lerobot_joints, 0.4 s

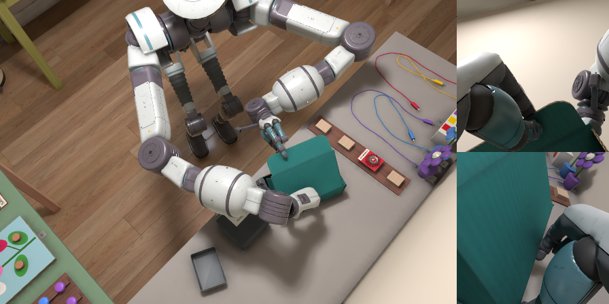R joints 121 20 -67 60 102 -81 -49, 905 1 962, 0 0 -100, 5 100 0, 46, tips 21 13 153, 20 104 154, 9 55 93. L joints 127 38 -107 129 -41 -95 103, 748 16 1090, 99 -7 -7, -7 0 -100, 0, tips 21 -53 152, 24 -71 155, 9 -54 82. Torso joints 290. Base. Camera 1204 -339 2274, -41 15 -90, 46 89 -6
{"right_j1.pos": 120.7, "right_j2.pos": 19.8, "right_j3.pos": -66.6, "right_j4.pos": 59.7, "right_j5.pos": 102.3, "right_j6.pos": -81.3, "right_j7.pos": -48.5, "right_grip.pos": 39, "right_thumb_x.pos": 20.6, "right_thumb_y.pos": 12.8, "right_thumb_z.pos": 153.2, "right_index_x.pos": 20.2, "right_index_y.pos": 103.6, "right_index_z.pos": 154.3, "right_middle_x.pos": 8.7, "right_middle_y.pos": 54.7, "right_middle_z.pos": 93.1, "left_j1.pos": 127.5, "left_j2.pos": 38.3, "left_j3.pos": -107.1, "left_j4.pos": 128.5, "left_j5.pos": -41.4, "left_j6.pos": -94.8, "left_j7.pos": 103.2, "left_grip.pos": 0, "left_thumb_x.pos": 21.1, "left_thumb_y.pos": -53.3, "left_thumb_z.pos": 152.0, "left_index_x.pos": 24.1, "left_index_y.pos": -71.2, "left_index_z.pos": 155.5, "left_middle_x.pos": 8.8, "left_middle_y.pos": -53.8, "left_middle_z.pos": 82.4, "t1.pos": 290.0, "forward.pos": 0.0, "left.pos": 0.0, "turn_left.pos": 0.0}

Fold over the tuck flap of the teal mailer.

{"right_j1.pos": 120.6, "right_j2.pos": 19.8, "right_j3.pos": -66.5, "right_j4.pos": 59.8, "right_j5.pos": 102.5, "right_j6.pos": -81.5, "right_j7.pos": -48.7, "right_grip.pos": 39, "right_thumb_x.pos": 21.4, "right_thumb_y.pos": 12.1, "right_thumb_z.pos": 153.3, "right_index_x.pos": 22.2, "right_index_y.pos": 102.9, "right_index_z.pos": 155.2, "right_middle_x.pos": 8.7, "right_middle_y.pos": 54.7, "right_middle_z.pos": 93.2, "left_j1.pos": 124.9, "left_j2.pos": 37.5, "left_j3.pos": -108.9, "left_j4.pos": 125.3, "left_j5.pos": -44.7, "left_j6.pos": -94.6, "left_j7.pos": 105.4, "left_grip.pos": 0, "left_thumb_x.pos": 23.1, "left_thumb_y.pos": -68.4, "left_thumb_z.pos": 146.5, "left_index_x.pos": 27.7, "left_index_y.pos": -50.9, "left_index_z.pos": 147.8, "left_middle_x.pos": 8.9, "left_middle_y.pos": -54.7, "left_middle_z.pos": 79.1, "t1.pos": 289.9, "forward.pos": 0.1, "left.pos": -0.1, "turn_left.pos": 0.0}
